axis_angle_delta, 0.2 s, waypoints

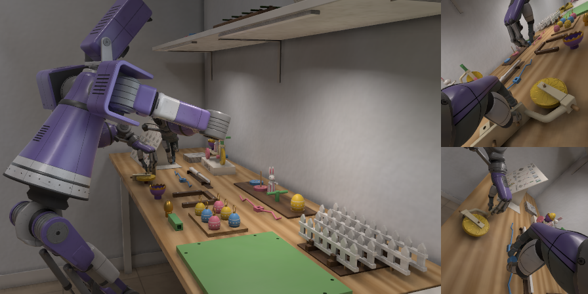R 425 33 124, 9 -10 -99, 73 69 -1, 10, tips 15 34 124, 24 58 125, 6 60 125, -10 42 56. L 462 240 47, 3 -16 -99, -50 85 -16, 2, tips 16 -39 124, 21 -58 127, 4 -54 125, -12 -52 121. Base. Camera -693 -1309 476, 72 68 -17, 69 -73 0

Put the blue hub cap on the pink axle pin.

right position: -1.8 10.6 -0.2; rotation: 0.10 -0.03 0.99 4.2; gripper: 0.0; thumb: 0.1 1.0 -0.3; index: -0.1 -0.4 -0.1; middle: 0.0 -0.4 -0.2; ring: 0.0 0.0 0.0
left position: 0.0 0.0 -0.1; rotation: 0.14 0.76 -0.64 0.6; gripper: 0.0; thumb: -0.1 -2.5 -1.2; index: -0.1 1.4 -0.5; middle: 0.1 0.7 -0.4; ring: 0.0 0.3 -0.1
base: 0.0 0.0 0.0
